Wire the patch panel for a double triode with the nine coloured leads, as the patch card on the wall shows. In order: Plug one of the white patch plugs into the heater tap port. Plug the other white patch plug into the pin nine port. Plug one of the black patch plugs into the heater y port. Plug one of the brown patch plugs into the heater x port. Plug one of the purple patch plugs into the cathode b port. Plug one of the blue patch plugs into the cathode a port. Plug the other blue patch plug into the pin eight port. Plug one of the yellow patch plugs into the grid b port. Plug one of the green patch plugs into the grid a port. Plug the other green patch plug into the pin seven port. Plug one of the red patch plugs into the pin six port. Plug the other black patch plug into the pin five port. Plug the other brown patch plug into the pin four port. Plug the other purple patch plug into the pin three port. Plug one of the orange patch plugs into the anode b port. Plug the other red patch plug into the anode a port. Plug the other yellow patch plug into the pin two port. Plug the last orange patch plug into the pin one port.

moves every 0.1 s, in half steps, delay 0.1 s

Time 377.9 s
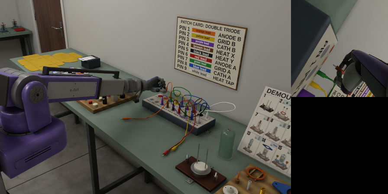C526 R530653588595517475525500597000t518537603i519559604m507533577r492530570l483531562e463632553

hold
R500496498
hold
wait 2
Rt500504498
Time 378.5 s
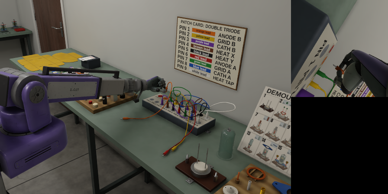C526 R530653588595517475525500597000t518537603i519559604m507533577r492530570l483531562e463632553

Ri501496498m500500499r500500498l501500500
Rm500500498r500500497l501500499
Rm500500497
Rr500500497
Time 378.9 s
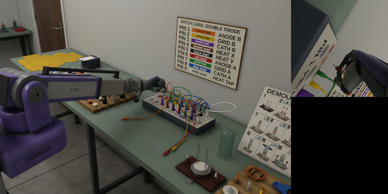C526 R530653588595517475525500597000t518537603i519559604m507533576r492530569l483531561e463632553

hold
R500508496496500500500
R500526496492500502500
R500534496490500504500
R500528498
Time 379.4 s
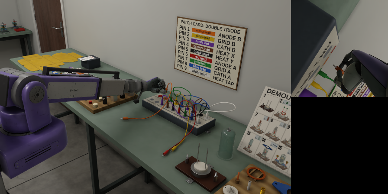C526 R530655588595517475525503597000t518537603i519559604m507533575r492530568l483531560e464633553

R500516498
R500508498
R500504498
R500504498
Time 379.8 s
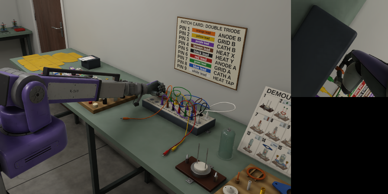C526 R530660588595517474525506597000t518537603i519559604m507533575r492530568l483531560e464636554

R500502498
hold
Rt501505498m500500499r500500497l501500499
Rt502506497i501495497m500499497r500500496l501500498
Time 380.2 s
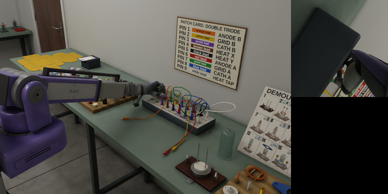C526 R530660588595518474525506597000t517537603i519559604m507533575r492530568l483531560e464637554

Ri501494497
Rt502507496i501493496m500499497r500500497l501500499
Rt502508496l501500499
Ri501493496
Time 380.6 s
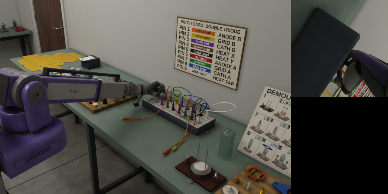C526 R530660588595518474525506597000t517538603i519559604m507532571r492529565l483531558e464637554

R500498498t502509495m500500499
R500494498r499500498
R500488498
R500480498t501506497i501495498
